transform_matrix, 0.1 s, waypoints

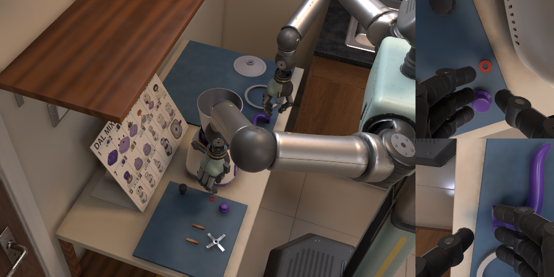R 397 -236 92, 0 -1 -100, 98 20 0, 20, tips 0 -20 145, 23 18 146, 0 18 147, -23 18 146. L 504 182 104, 0 -1 -100, -46 -89 1, 19, tips 0 19 145, 23 -18 147, 0 -18 146, -23 -17 147. Base. Camera 289 1053 1291, 18 -65 -74, -95 -32 5
right matrix: -0.199 0.980 0.002 0.397 0.980 0.199 -0.009 -0.236 -0.009 0.000 -1.000 0.092; gripper: 0.020; thumb: 0.000 -0.020 0.145; index: 0.023 0.018 0.146; middle: 0.000 0.018 0.147; ring: -0.023 0.018 0.146
left matrix: 0.889 -0.458 -0.003 0.504 -0.458 -0.889 -0.006 0.182 0.000 0.006 -1.000 0.104; gripper: 0.019; thumb: 0.000 0.019 0.145; index: 0.023 -0.018 0.147; middle: 0.000 -0.018 0.146; ring: -0.023 -0.017 0.147
base: 0.000 0.000 0.000

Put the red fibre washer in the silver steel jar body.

right matrix: -0.201 0.980 0.006 0.397 0.980 0.201 -0.005 -0.236 -0.007 0.004 -1.000 0.093; gripper: 0.021; index: 0.023 0.017 0.147; ring: -0.023 0.017 0.146
left matrix: 0.828 -0.561 0.002 0.506 -0.561 -0.828 -0.005 0.181 0.004 0.003 -1.000 0.084; gripper: 0.020; thumb: 0.000 0.020 0.145; middle: 0.000 -0.018 0.147; ring: -0.023 -0.018 0.147
base: 0.001 0.000 0.000
